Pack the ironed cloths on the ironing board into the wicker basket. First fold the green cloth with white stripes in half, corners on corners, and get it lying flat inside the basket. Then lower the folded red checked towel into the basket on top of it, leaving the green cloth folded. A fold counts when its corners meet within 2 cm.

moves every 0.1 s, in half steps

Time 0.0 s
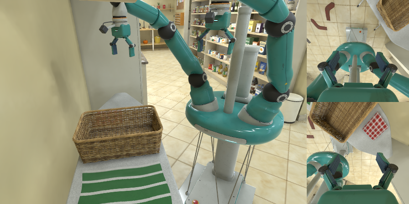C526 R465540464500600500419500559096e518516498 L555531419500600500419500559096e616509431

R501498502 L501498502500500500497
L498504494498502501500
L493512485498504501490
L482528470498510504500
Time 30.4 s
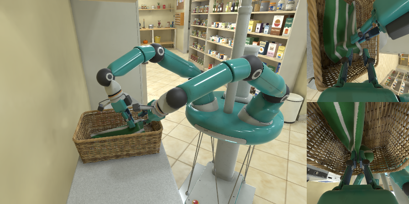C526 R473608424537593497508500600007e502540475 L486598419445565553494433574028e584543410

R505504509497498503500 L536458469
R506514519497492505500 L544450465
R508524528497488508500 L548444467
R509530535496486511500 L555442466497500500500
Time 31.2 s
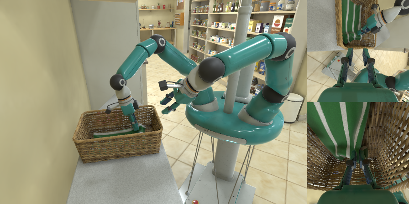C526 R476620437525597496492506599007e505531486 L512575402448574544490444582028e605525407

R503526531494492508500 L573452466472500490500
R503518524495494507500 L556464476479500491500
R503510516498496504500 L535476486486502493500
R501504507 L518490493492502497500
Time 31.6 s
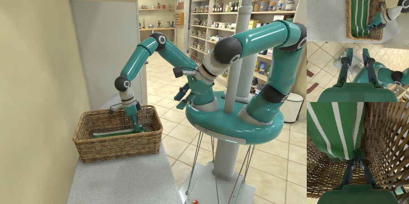C526 R477624441522597494488509599007e505529489 L522569397452581533488457589028e614518410

L504496499
hold
hold
hold
hold
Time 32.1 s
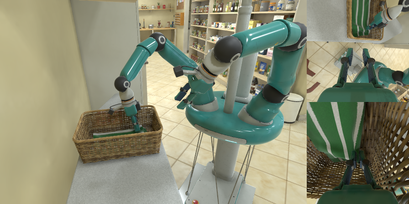C526 R477624441522597494488508599007e505529490 L522569397453582533488457590028e615518410

R501498502500500500509
hold
hold
hold
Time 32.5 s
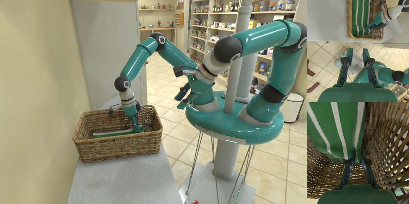C526 R477625441522597494488508599016e505529490 L522569397453582533488457590028e614518410

R500496500498500501511
R500492500
R501486502500500500509
R500474503
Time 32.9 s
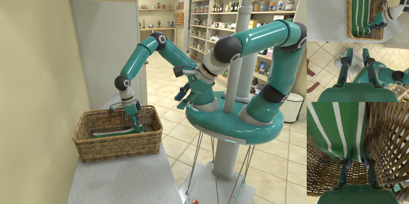C526 R477623441522597494488509599031e506529490 L522569397453582533488457590028e614518410

R498462501
R497450497503498497500
R495444494506498495500
R494446487511496491500
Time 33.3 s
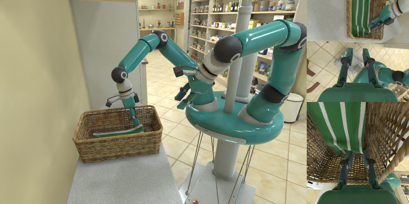C526 R476612440524597497487506599031e507527490 L522569397453582533488457590028e614518410

R494450484514496488500
R497462487511496491500
R498476491508496493500
R499488498 L501496502
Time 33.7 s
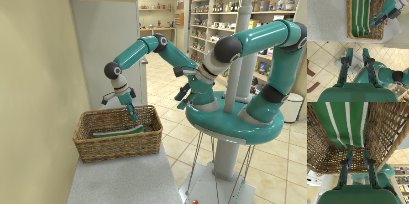C526 R475605437530595505484500599031e506530484 L522569397453582533488457590028e615518410

R500496500
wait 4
R500498500
hold
R500498500
hold
hold
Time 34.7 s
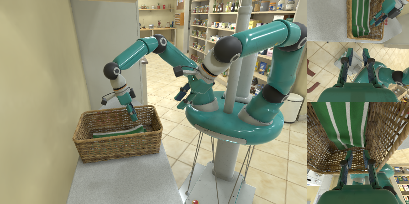C526 R475605437530595505484500599031e506531484 L522569397453582533488457590028e614518410

R505502503500500497496
R515510505499500496485
R528520508500500494500
R536526508502500490477
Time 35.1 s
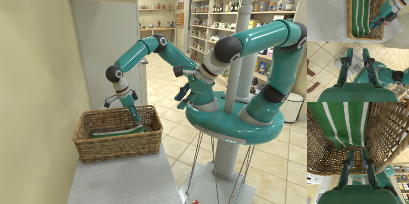C526 R479609438534594506484500599019e506531484 L522569397453582533488457590028e614518410

R542532509501500489500
R540536510501500489488
R531536508501500492500
R521536506500500494500
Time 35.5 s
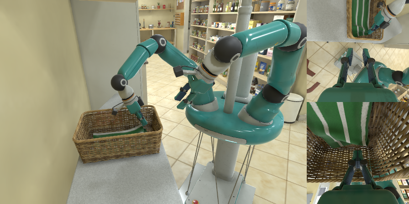C526 R486617440541591506484500599000e505531485 L522569397453582533488457590028e614518410

R511536504
R504534502
R500534500
R498532501
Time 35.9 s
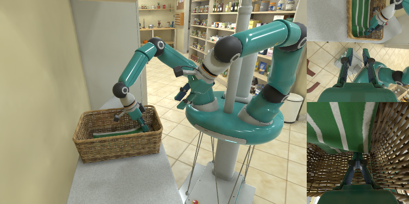C526 R487626440541591507484500599000e503534483 L522569397453582533488457590028e614518410

R498524501
R500516500
R504506502
R510504505
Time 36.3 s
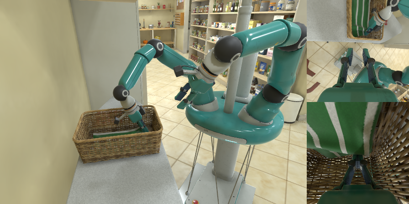C526 R487628440541591506484501599000e502536482 L523569397453582533488457590028e614518410

R517504507502500499500
R521504509
R521504509
R518504508
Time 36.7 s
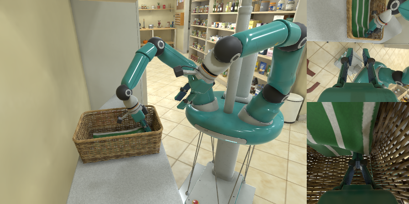C526 R491628441541591506484500599000e503534484 L523569397453582533488457590028e614518410

R514502507
R508498503
R503484503
R497468500500500500510
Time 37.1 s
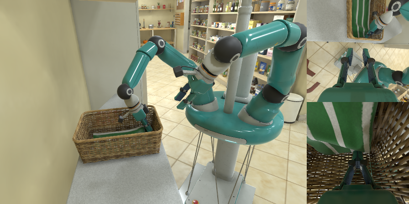C526 R491626442542591507484500599000e504533484 L522569397453582533488457590028e614518410

R488454495500500503508
R481444493500500506517
R470440489499500508500
R464438486498500510521
